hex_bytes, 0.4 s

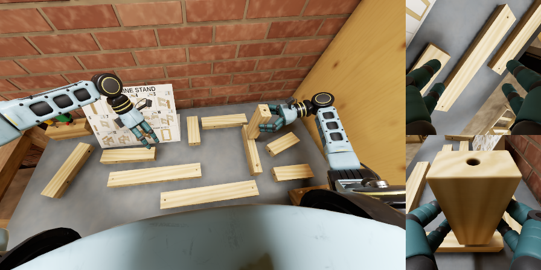R 249 494 366, -90 43 -4, -4 0 100, 56, tips 18 -36 130, 19 37 131, -19 37 131, -19 -36 131. L -221 483 274, 27 92 -29, 65 -40 -64, 84, tips 19 50 131, 19 -50 131, -19 -49 131, -19 50 131. Base. Camera 1449, 0 86 51, 100 0 0

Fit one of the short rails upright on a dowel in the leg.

7D88048207E6806815A268008008008008008008008008008008008007FD8047FF800800800402800800800800800800800800800800800800800800800
